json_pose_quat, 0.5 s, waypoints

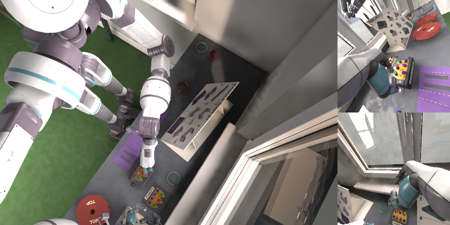R 461 -497 306, 19 68 -71, 97 -26 0, 12, tips 24 35 133, 26 81 135, 9 54 93. L 366 -308 73, 1 -13 -99, -32 94 -13, 7, tips 24 -39 133, 26 -78 135, 9 -55 93. Camera 513 -391 1420, -9 26 -96, 96 29 -1
{"right": {"position": [0.461, -0.497, 0.306], "rotation": [0.232, -0.733, -0.562, -0.304], "gripper": 0.012, "thumb": [0.024, 0.035, 0.133], "index": [0.026, 0.081, 0.135], "middle": [0.009, 0.054, 0.093]}, "left": {"position": [0.366, -0.308, 0.073], "rotation": [0.005, 0.163, -0.984, 0.067], "gripper": 0.007, "thumb": [0.024, -0.039, 0.133], "index": [0.026, -0.078, 0.135], "middle": [0.009, -0.055, 0.093]}}

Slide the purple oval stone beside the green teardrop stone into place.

{"right": {"thumb": [0.024, 0.036, 0.133], "index": [0.026, 0.081, 0.136]}, "left": {"position": [0.366, -0.359, 0.073], "rotation": [0.001, -0.094, -0.990, 0.103], "gripper": 0.008}}
